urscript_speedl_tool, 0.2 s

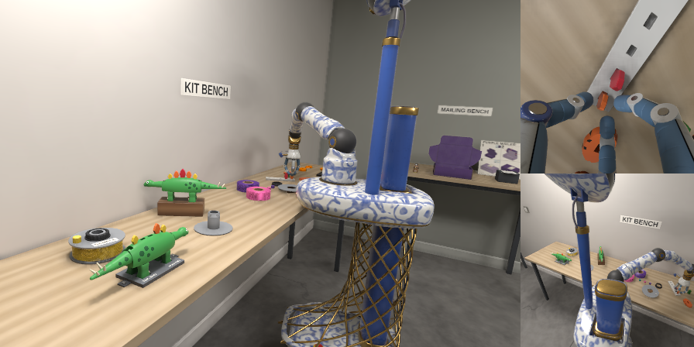R 216 387 1955, 0 100 0, 1 0 100, 25, tips 0 -26 146, 15 9 146, -15 9 147. Base. Camera 434, 1 20 98, 100 -6 0

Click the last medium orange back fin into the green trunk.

speedl(in_tool([-0.003, -0.001, 0.044, 0.00, 0.00, 0.00]), a=5)
rq_move(209)
set_thumb([0.000, 0.000, 0.000])
set_index([0.000, 0.000, 0.000])
set_middle([0.000, 0.000, 0.000])
set_base([0.000, 0.000, 0.00])
